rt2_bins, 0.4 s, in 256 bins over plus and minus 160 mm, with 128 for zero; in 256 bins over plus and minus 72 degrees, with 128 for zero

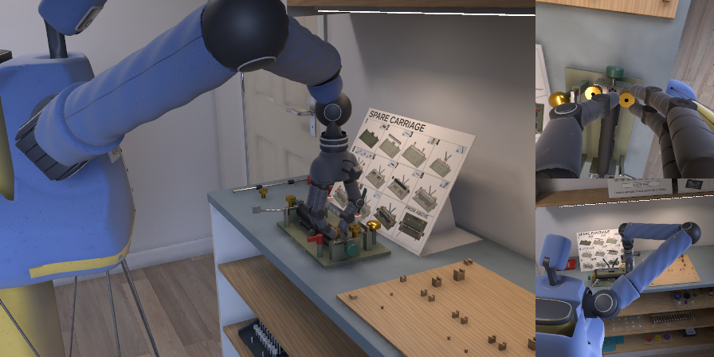R 637 -263 93, 0 1 -100, -96 -29 -1, 14, tips 0 -19 176, 15 17 177, -15 17 178. Base. Camera 323 -1454 597, 13 94 -30, 99 -15 -5

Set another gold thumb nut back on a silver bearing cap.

0 128 126 128 128 128 56 255 128 128 128 128 128 128 128 128 128 128 128 128
